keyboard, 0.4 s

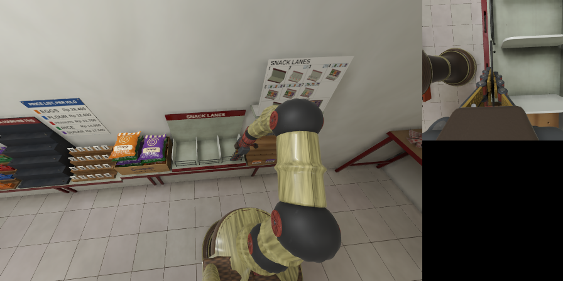R 155 847 486, -26 97 -2, -9 -1 100, 3. Base. Head -6 53. Camera 1790, 0 80 60, 100 0 0

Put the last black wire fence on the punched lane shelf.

> d2 f1 w1 x2
